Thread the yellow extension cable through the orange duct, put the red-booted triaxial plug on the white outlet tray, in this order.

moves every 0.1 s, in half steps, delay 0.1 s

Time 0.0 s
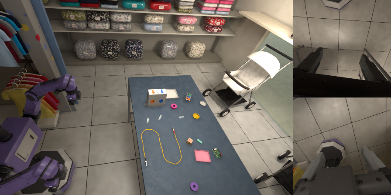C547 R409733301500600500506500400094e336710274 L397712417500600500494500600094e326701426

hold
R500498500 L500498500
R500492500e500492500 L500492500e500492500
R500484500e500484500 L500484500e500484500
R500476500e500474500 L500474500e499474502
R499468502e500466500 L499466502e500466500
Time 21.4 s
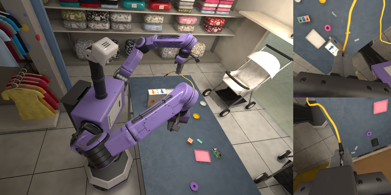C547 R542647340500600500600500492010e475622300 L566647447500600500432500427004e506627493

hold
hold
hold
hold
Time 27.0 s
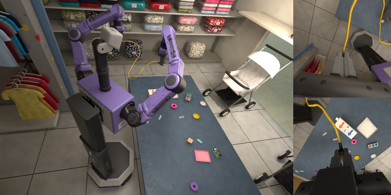C547 R541649471500600500549500587010e549623392 L457647536500600500538500408004e389627502

R483584581500488500500 L522516508500494500500
R479592588502488501500e504548575 L526516510500492500500
R478596589502486501500e501554578 L531518511500490500500
R478598589503486500500e497558577 L536522510500490500500
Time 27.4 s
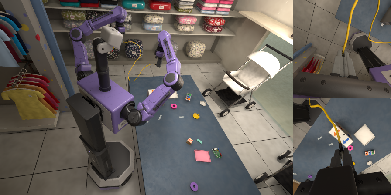C547 R537666487500600499542501591010e549631407 L462650538500600500543500410004e393627503

R480604584503486500500e495558573 L542524510500488500500
R483608578503486500500e492560567 L545526512500488500500
R485614569503486500500e494562559 L546526514501486498500
R487618560503488500500e495562551 L546528514501488498500
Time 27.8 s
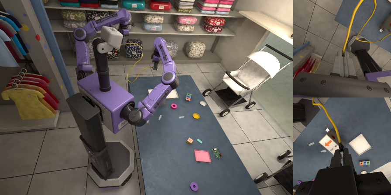C547 R534684501500600499534501594010e548641419 L469655540500600500549500413004e399628505

R488624550e499564544 L545528512501488498500
R490628542e501562535 L545528512500488500500
R492632533e503564530 L545528512500486500500
R495632524e505562525 L546528514500486500500
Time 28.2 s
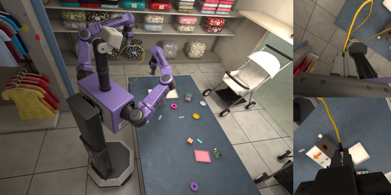C547 R533703508500600500531500595010e547650425 L476659542500600500555500416004e403628506

R497634516e509568521 L546528514500486500500
R498634509 L546526514501486498500
R499634504 L545526512501486498500
R499634504 L545526512501488498500
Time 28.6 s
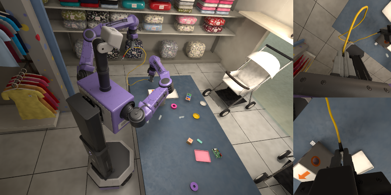C547 R532726511500600500531500595010e548661429 L484664545500600500562500421004e411629508

R499632504e495566515 L542526510500488500500
R499626504e493570515 L539524510500490500500
R500608503e492564512 L533522510500490500500
R502586501 L529518509501492498500
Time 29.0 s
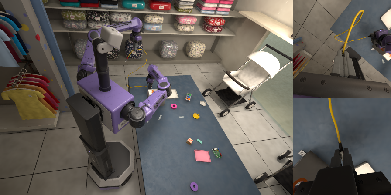C547 R532751512500600500531500595010e547675432 L492669547500600500568500426004e420631508

R500562500 L526514507501492498500
R500544500 L522510506501494498500
R500534500 L516508503500496500500
R501530498 L511506502500496500500
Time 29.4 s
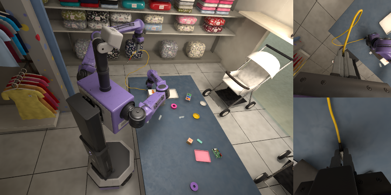C547 R532759512500600500531500595010e546679432 L496671548500600500570500429004e423632508

R500520500 L507504501
R500510500
L500500500
hold
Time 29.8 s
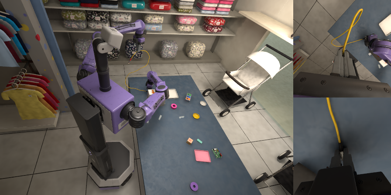C547 R532763512500600500531500595010e545681433 L497672549500600500571500430004e425633508

hold
hold
hold
R500498500500498500522
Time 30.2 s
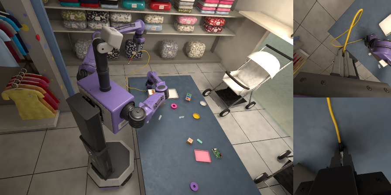C547 R532763512500600500531500595010e545681433 L497672549500600500571500430004e425633508

hold
hold
hold
R500496500
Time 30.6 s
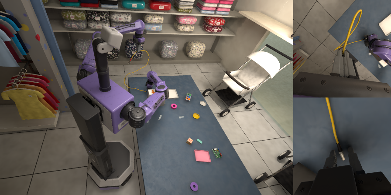C547 R532762512500600500530500595032e545681433 L497672549500600500571500430004e425633508

R500480500500504500500
R500456497499506502500
R500426497500510503500
R500400497502512504500e520448486
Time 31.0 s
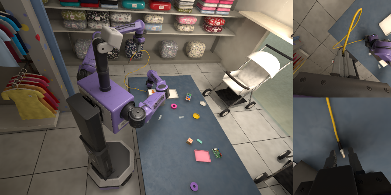C547 R532756512499600500533500594032e546677432 L497672549500600500571500430004e425633508

R500382497502514504500e521442479
R500370497502514504500e516438482
R500366497502514504500e510434482
R500364497500516506500e503434484 L503502497498498499500
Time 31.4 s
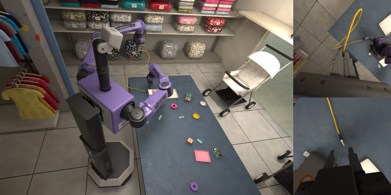C547 R532735511497600502540499591032e549667429 L497672549500600500571500430004e425633508

R500366494500516506500e501436480 L509512489495490496500
R501368487502516507500 L518524479494480492500
R504376474502516507500 L529534470491472489500
R506390460503520505528 L536540462489466485500
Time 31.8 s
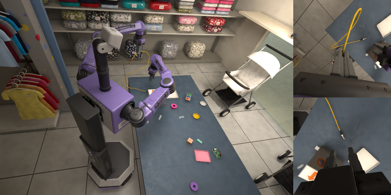C547 R532713510494600504549499587032e550655425 L499675546504600497577495437004e424633509

R505412449505528507500 L538542459488464484500
R506434441509536508500e542458428 L538542459486462483500
R507454434511540509500 L538542459486462483500
R511468427512542511500 L540542460486462483500
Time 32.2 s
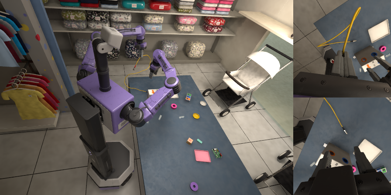C547 R533700500492599510565497576060e557647413 L506683539515599491588483456004e421634510

R511478417512542511500 L540544460488462484500
R512486410512542511500 L540542460488462484500
R512492404512542511500 L538542462488462484500
R513496403512544511500e537500381 L538542462486462483500
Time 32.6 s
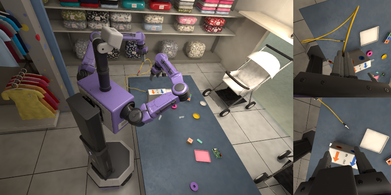C547 R535697486490597521582496558060e564643394 L513690532526596489594472479004e420634510

R513496403512544511500e531508379 L537542463486462483500e488506508
R513496403512544511500 L537542463486462483500e491506508
R512496404512542511500 L540542463486462483500
R512498410511540509500 L537542463488462484500
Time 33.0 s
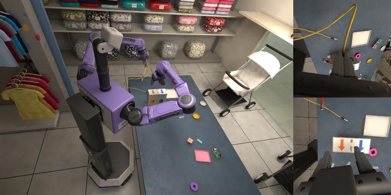C547 R537696471491595530593497537060e568644378 L519697527536592488593463500004e418635511

R509498426509532508500 L537542463488462484500
R508500446506524505500 L536540465488464484500
R502500470 L533536471489468485500
L524528478492474488500
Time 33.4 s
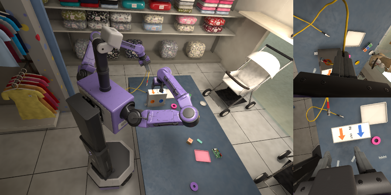C547 R538695459493593537598500519060e569648360 L525704520547588491586456524004e419634511

L515516489
hold
L501502498
hold
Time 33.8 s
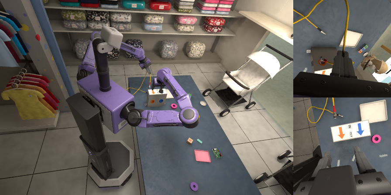C547 R538695458493593537598500518060e569649358 L528707518552585493582453533004e421633509

hold
hold
hold
hold
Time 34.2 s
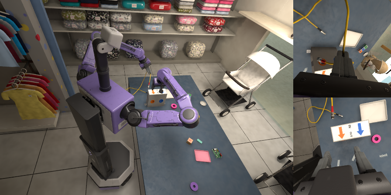C547 R538695458493593537598500518060e569649358 L528707518552585493582453532004e421633509

hold
hold
hold
hold
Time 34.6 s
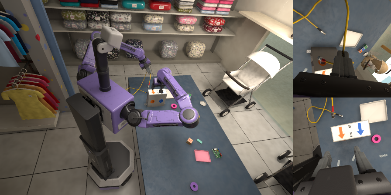C547 R538695458493593537598500518060e569649358 L528707518552585493582453532004e421633509

hold
hold
hold
hold
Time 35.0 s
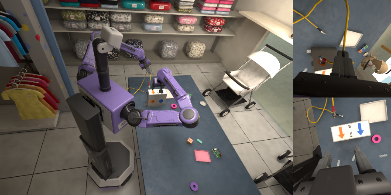C547 R538695458493593537598500518060e569649358 L528707518552585493582453532004e421633509

hold
hold
hold
hold
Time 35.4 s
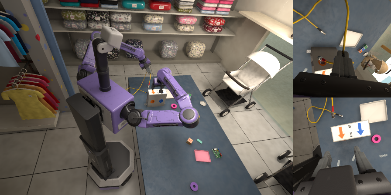C547 R538695458493593537598500518060e569649358 L528707518552585493582453532004e421633509

hold
hold
hold
hold
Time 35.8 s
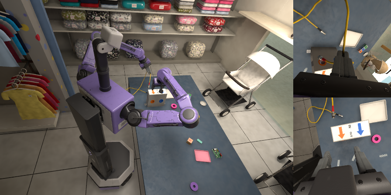C547 R538695458493593537598500518060e569649358 L528707518552585493582453532004e421633509

hold
hold
hold
hold
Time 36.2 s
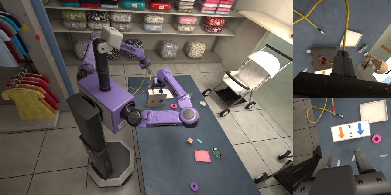C547 R538695458493593537598500518060e569649358 L528707518552585493582453532004e421633509

hold
hold
hold
hold
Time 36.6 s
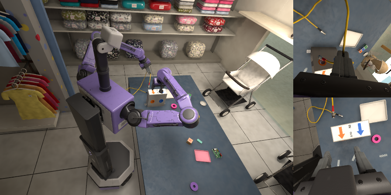C547 R538695458493593537598500518060e569649358 L528707518552585493582453532004e421633509

hold
hold
L500502497493494499500
L498506493487488499500
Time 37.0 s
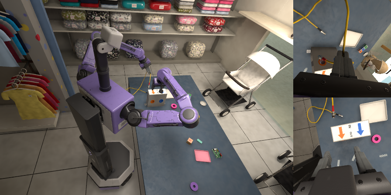C547 R538695458493593537598500518060e569649358 L528707518552585493582453533004e421633510

L497512492482482500500
L498514490480478499500
L498516490479478500500
L496514489477478499500
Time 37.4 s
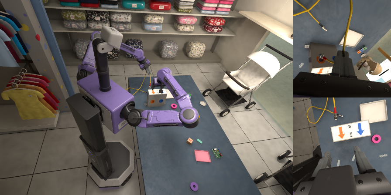C547 R538695458493593537598500518060e569649358 L528709517553584489577457548004e421633510

L496516489479478500500
L498514490477478499500
L499512492480480499500
L498510493483484498500
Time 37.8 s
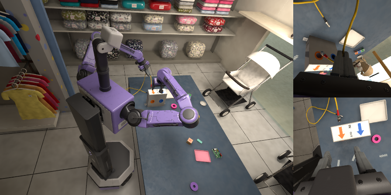C547 R538695458493593537598500518060e569649358 L527712515555582485570464562004e420634511

L500506494490488499500
L498504496
hold
hold
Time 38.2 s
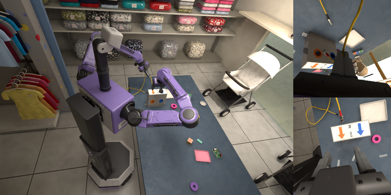C547 R538695458493593537598500518060e569649358 L527713514556581484566467568004e420635511

hold
hold
hold
hold
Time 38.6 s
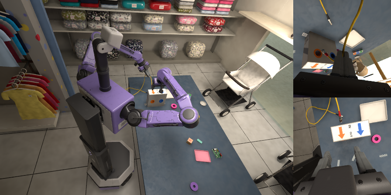C547 R538695458493593537598500518060e569649358 L527713514556581485566467567004e420634511

hold
hold
L495492493
L490484484
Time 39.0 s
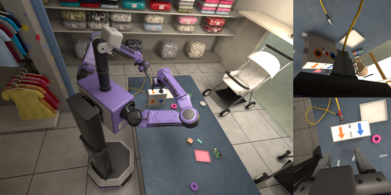C547 R538695458493593537598500518060e569649358 L527713514556581485566467567004e420634511

L490482475
L491488471
L495498472
L500508473
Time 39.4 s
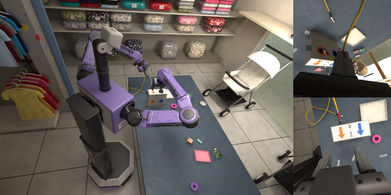C547 R538695458493593537598500518060e569649358 L525710510556581485566467568004e419632509

L504514477
L504516477
L504516477
L506516478502502501500
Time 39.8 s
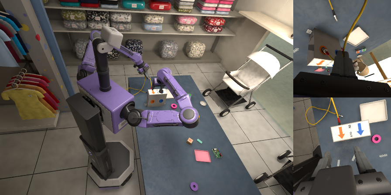C547 R539696458493593537598500518060e569649358 L526713506556581485566467567004e420630508

L506516481506508511500
L509518484513516519500
L511520488517522526500
L513522488519526530500
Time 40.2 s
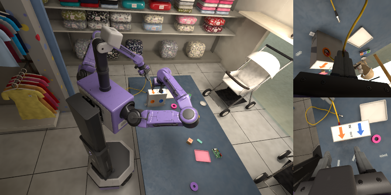C547 R538695458493593537598500518060e569649358 L527716503548587486574469560004e427629505

L512522489521526531500
L512522489521526531500
L511518491520524528500
L509516492516520524500
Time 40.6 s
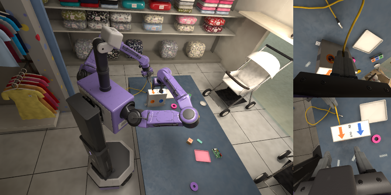C547 R539695458493593537598500518060e569649358 L529720501529595491587478544004e439630500

L507508495511514515500
hold
hold
hold
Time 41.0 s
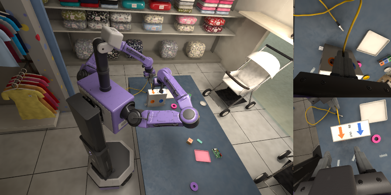C547 R539696458493593537598500518060e569649358 L530721500522597494591482538004e443631498

hold
hold
hold
R501502498500500500486 L498502499500500503500
R500516497 L501506493502502504500
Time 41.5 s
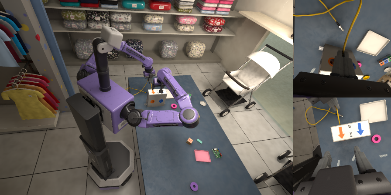C547 R539696458493593537598500518060e569649358 L530721500522597494591482538004e443631498

R498536496 L502512486503506508500
R500564494502500501500 L506516478506510511500
R502588491e514542491 L507518474509512514500
R501610487504500501500 L507518474509512514500
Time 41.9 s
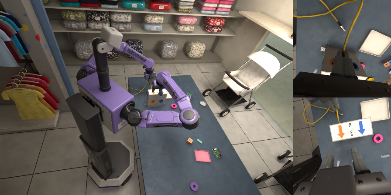C547 R538703458493593537598500518046e570650358 L531723498517598496593486534004e446631496

R499620486 L507520474509512514500
R498626487504500501500 L505518476509510514500
R498626487504500501500 L505520476509510514500
R498620487504500501500 L505520476509512514500
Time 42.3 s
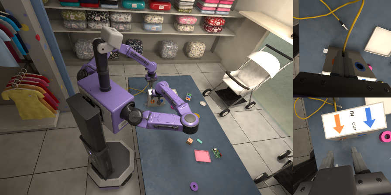C547 R539723456492592539598500518046e572659357 L532726494508600501596492527004e452633492

R498608487e510544501 L507520474508512512500
R499586489503500500500e507534504 L505518476508512512500
R501562493503500500500e506524500 L504514480506510511500
R500534497e503514500 L503510487505506507500
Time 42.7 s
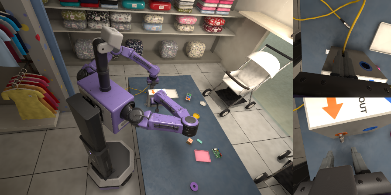C547 R538741454492591541598500518046e574666357 L533730489501600505598498520004e458635487

hold
hold
hold
hold
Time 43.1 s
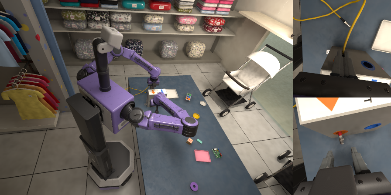C547 R538744453492591541598500518046e574668357 L533731488499600507598500518004e460636486

hold
R499512510500504500486
R499524520500506500500
R496534529500508500500
R495534530500508500500 L499500502
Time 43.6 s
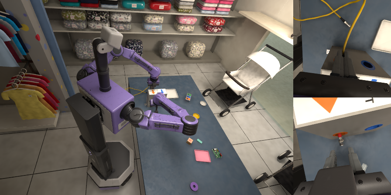C547 R538747456493591542599500516032e575668362 L533731488499600507598500518004e460636486

R495530527
R496524523
R497520519
R496518517
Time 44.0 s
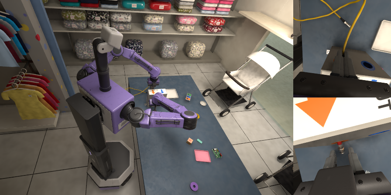C547 R538752460494591542599500513032e575668368 L533731488499600507598500518004e460636486

hold
R499506507
hold
hold
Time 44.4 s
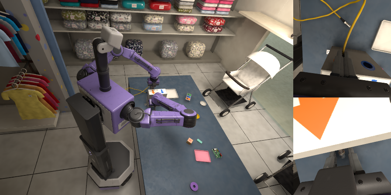C547 R537754462494591542599500513032e576668371 L533731488499600507598500518004e460636486

hold
R498500499500502500468
hold
hold
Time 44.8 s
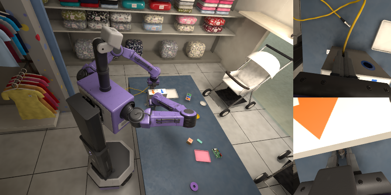C547 R537754462494591542599500513013e576668372 L533731488499600507598500518004e460636486

hold
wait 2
L500500500500500500530
hold
hold
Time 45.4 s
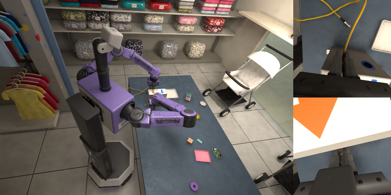C547 R537754462495591542599500512013e576668372 L533731488499600507598500518025e460636486

hold
R504498493498494499500 L495494503
R510498477496482499500 L486482507
R517498459493472496500 L477468512
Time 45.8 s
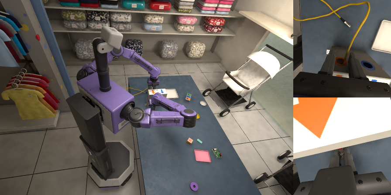C547 R537754461494591541599500514013e576668370 L533730488499600507598500518034e459635486

R524498444490462496500 L468456515
R531496443490460496500 L463450518
R542492446490460496500 L459446520
R551488457488460495500 L459446520
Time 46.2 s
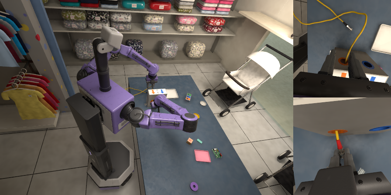C547 R542753452488593534594500535013e575668360 L528723491499600507598499518034e452629487

R562482469488460492500e494504468 L459446520
R571476477489458491500 L460446521
R581472483491460489500 L459446523
R588472484491460489500 L460446521
